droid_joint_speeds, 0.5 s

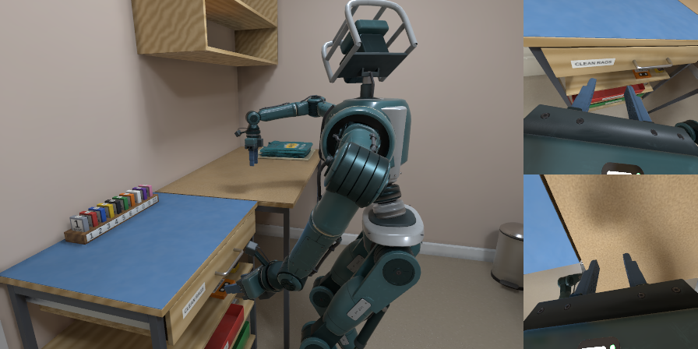R joints 105 56 -112 85 99 -81 -153, 509 -360 947, 0 0 -100, -1 -100 0, 43. L joints 17 95 -82 118 -92 -31 -23, 331 363 799, 79 -36 -50, -41 -91 1, 50. Torso joints 381. Base. Camera 56 1050 1303, 27 -92 -27, -96 -28 -2

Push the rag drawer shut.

done
